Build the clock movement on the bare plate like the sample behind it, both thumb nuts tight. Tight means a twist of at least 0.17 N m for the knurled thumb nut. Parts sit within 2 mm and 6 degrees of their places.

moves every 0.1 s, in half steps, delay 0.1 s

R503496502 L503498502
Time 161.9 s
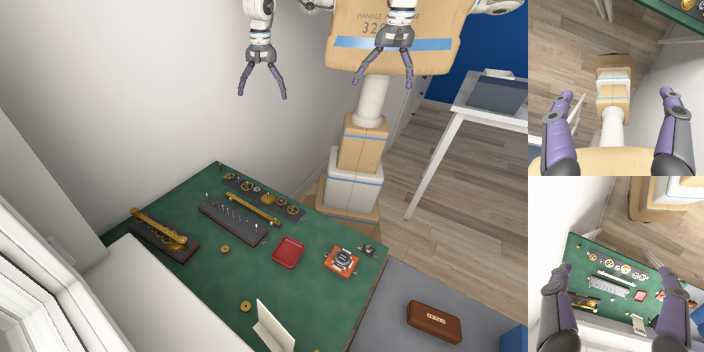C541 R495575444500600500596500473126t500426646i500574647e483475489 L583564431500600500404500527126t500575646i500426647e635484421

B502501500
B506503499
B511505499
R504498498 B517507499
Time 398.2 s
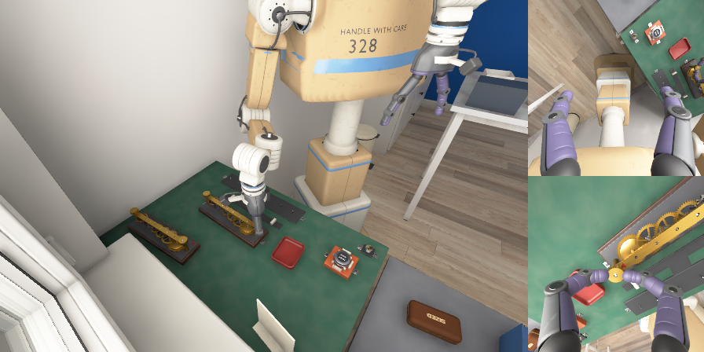C541 R489640360500600500481500598017t500483630i500516630e489588425 L582564378500600500404500471126t500575646i500426647e630484398

Rt500511494i500482490
Rt500504498i500493497
Rt500499500i500501500
Rt500497500i500503500
R501496503t500495501i500505500
R501496503t500485500i500514499
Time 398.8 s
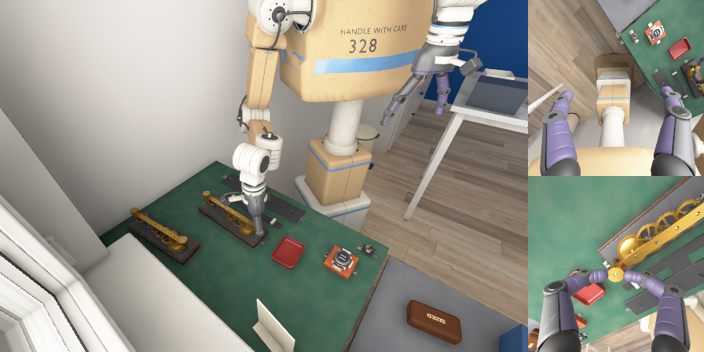C541 R490640360500600500481500598021t500481630i500518631e489588425 L582564378500600500404500471126t500575646i500426647e631484398

Rt500488500i500513500
Rt500494500i500508500
Ri500502500
hold
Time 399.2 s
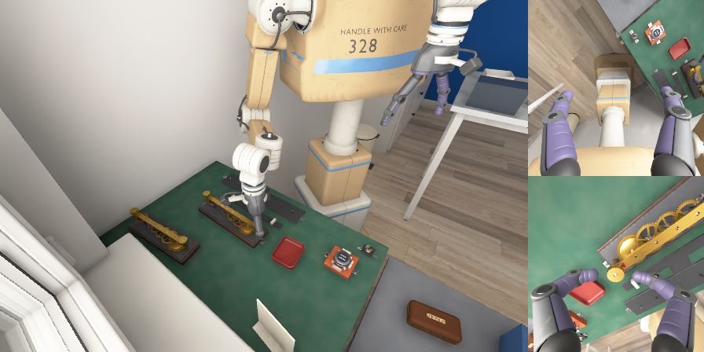C541 R490640360500600500481500598045t500468630i500530631e489588425 L582564378500600500404500471126t500575646i500426647e630484398

R502494501
R502488501
R502478504499498502500
R505462510498488503500
R512446515497476505500
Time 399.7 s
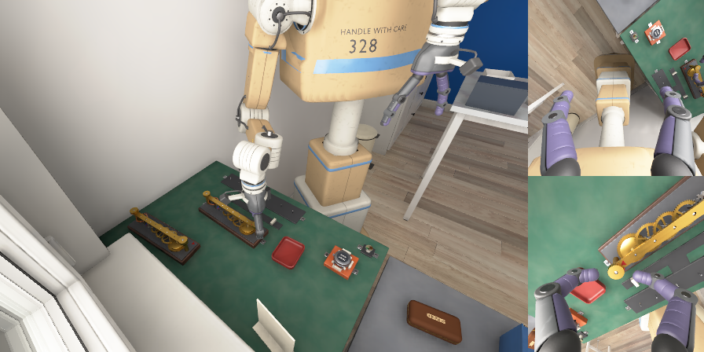C541 R490638360500600499480501598045t500469630i500531631e487587425 L582564378500600500404500471126t500575646i500426647e630484398

R522440526491454506500
R528444537487432509500
R533458545485424509500
R533472545484424506500
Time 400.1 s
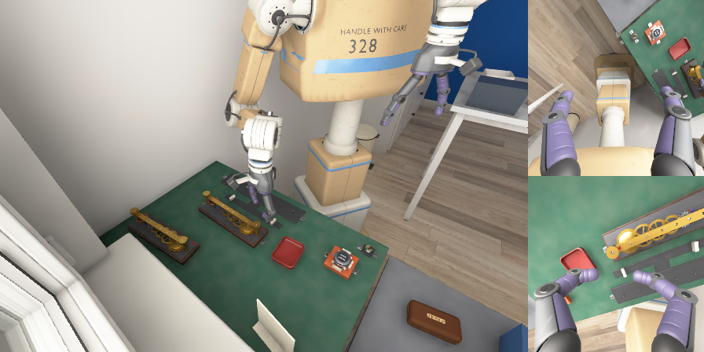C541 R493626365495600492449505586045t500469630i500531631e477584430 L582564378500600500404500471126t500575646i500426647e631484398

R526484533486442503500
R516492520490464501500
R508498510496484500500
hold
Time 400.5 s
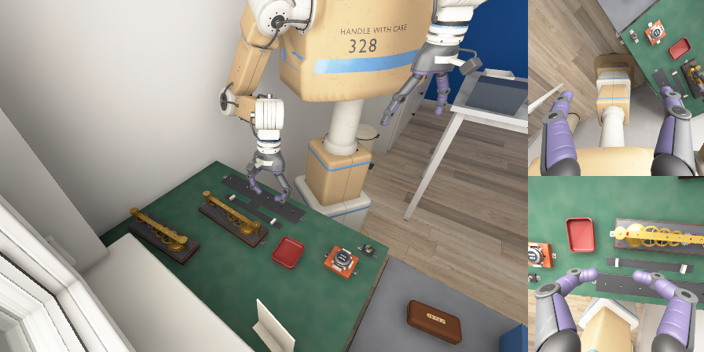C541 R498622372498598480418509556045t500469630i500531631e474580442 L582564378500600500404500471126t500575646i500426647e630484398

hold
R501496503500500500500
hold
hold
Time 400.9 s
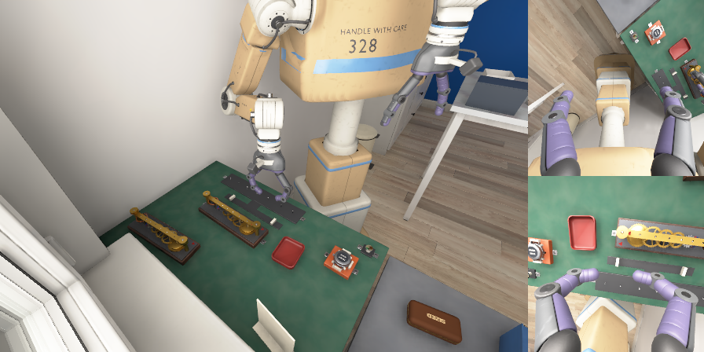C541 R499622372498598480417510554045t500469630i500531631e474580443 L582564378500600500404500471126t500575646i500426647e630484398

hold
hold
hold
hold
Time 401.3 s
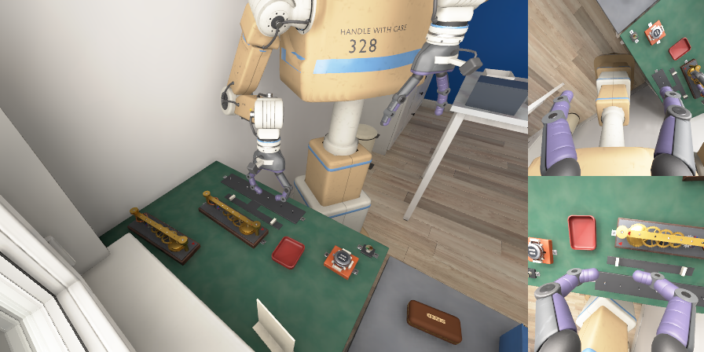C541 R499622372498598480417510555045t500469630i500531631e474580443 L582564378500600500404500471126t500575646i500426647e630484398

hold
hold
hold
hold
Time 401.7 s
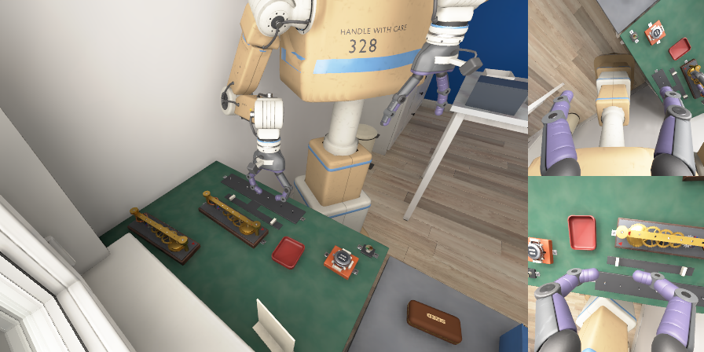C541 R499622372498598480417510555045t500469630i500531631e474580443 L582564378500600500404500471126t500575646i500426647e630484398

done
